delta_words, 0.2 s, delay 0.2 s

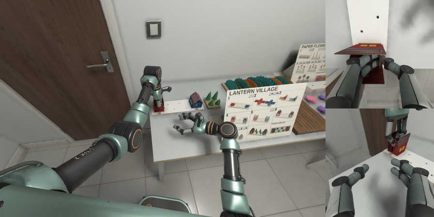R 86 554 369, -80 39 46, 50 0 87, 50, tips 0 -34 146, 12 33 146, -12 33 147. L -19 582 511, 12 99 1, 10 -1 -99, 0, tips 0 7 144, 12 -7 146, -12 -6 146. Base. Camera 657, 0 77 64, 100 0 0

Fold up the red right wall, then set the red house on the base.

R right 0 close 1t500500500i500500500m500500500 L down 1 away 1 tipaway 0 open 5t500505500i500495500m500495500 B500500500
